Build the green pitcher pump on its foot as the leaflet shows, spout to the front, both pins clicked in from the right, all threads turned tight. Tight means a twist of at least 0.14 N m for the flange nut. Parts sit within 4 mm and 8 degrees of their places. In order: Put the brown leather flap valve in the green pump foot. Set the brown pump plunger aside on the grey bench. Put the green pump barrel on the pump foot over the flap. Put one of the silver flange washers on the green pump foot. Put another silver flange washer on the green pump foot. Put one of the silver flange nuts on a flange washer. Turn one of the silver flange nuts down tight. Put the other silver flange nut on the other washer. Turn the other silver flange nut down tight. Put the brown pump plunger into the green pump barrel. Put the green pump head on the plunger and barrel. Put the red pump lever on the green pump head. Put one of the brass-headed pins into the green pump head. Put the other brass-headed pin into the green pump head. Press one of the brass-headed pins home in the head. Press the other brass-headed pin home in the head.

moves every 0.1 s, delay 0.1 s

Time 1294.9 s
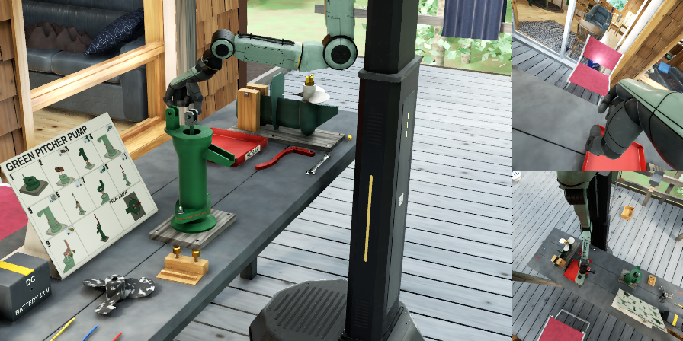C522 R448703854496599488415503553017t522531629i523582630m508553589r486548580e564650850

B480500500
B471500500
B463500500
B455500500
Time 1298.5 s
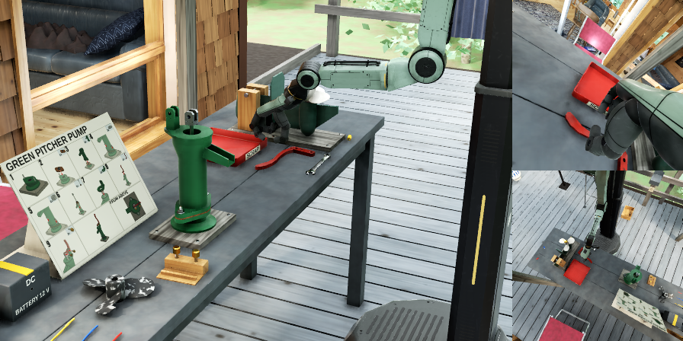C522 R515726854500600499416500555017t522531629i523582630m508553589r486548580e624651818

R500510500
hold
hold
hold
hold
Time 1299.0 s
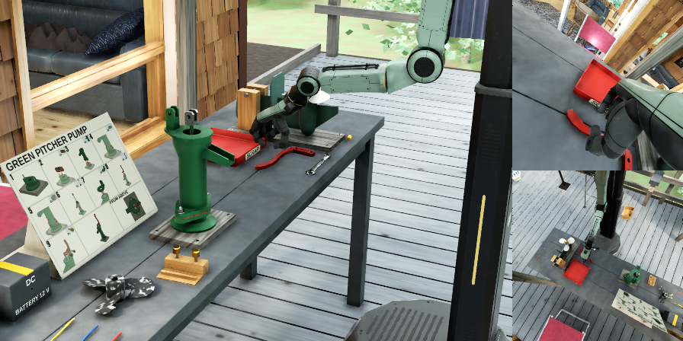C522 R515729855500600500417500555017t522531629i523582630m508553589r486548580e623651819

hold
R504512500500501500500
R507524500
R506527500
R503524500
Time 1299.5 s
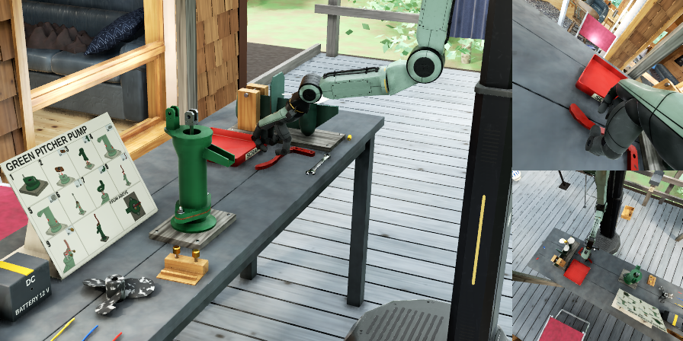C522 R517736855500600500417500556017t522531629i523582630m508553589r486548580e623651819

R502519500
R501514500
R501507500
R500502500
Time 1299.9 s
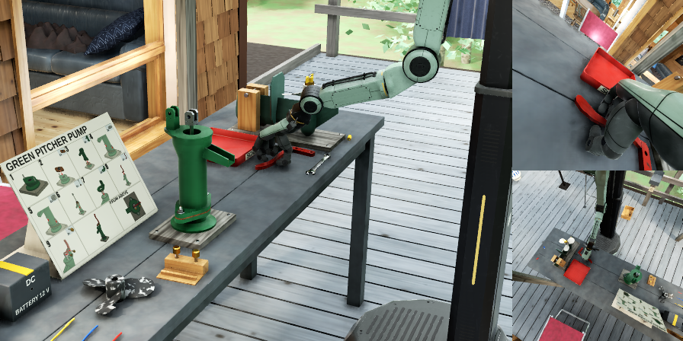C522 R517744855500600500417500556017t522531629i523582630m508553589r486548580e620650820

hold
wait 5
Rt500504500i500497501
Rt500505500i500495501
hold
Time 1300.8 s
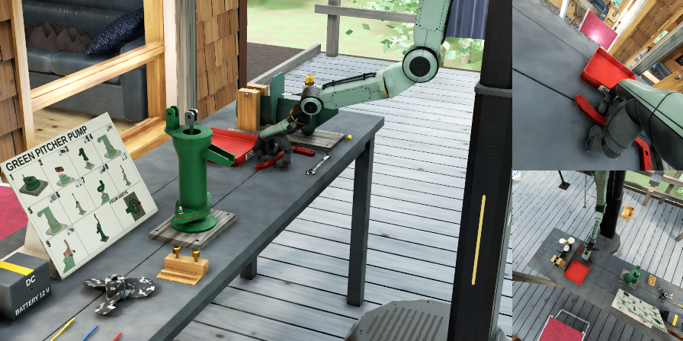C522 R517744855500600500417500556016t522532629i523581630m508553589r486548580e620650820

R501501500i501495500
Ri501494500
Rt500501500
Rt500502500i500499500
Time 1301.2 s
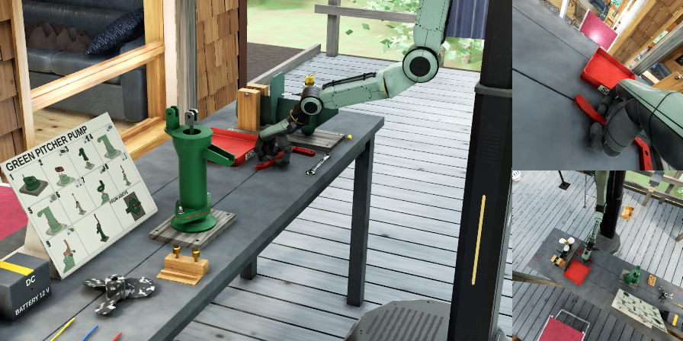C522 R517744855500600500417500556008t522536629i524575631m508553589r486548580e620650820

Rt500503500i500501500
Rt500503500
Rt500503500
Rt500504499
hold
Rt500499499i500499500
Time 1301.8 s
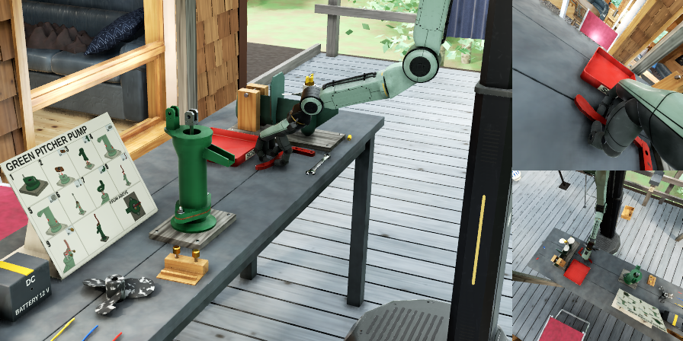C522 R517744855500600500417500556003t522541629i524574630m508553590r486548580e620650820

Rt501506497i501493497m500500498r500500498
Rt501513493i502486493m500500496r500500496
Rt502518490i503482490
R500500500t502517491m500500496r500500496
Rt503518491m500500496r500500497
R500501500m500500496r500500497
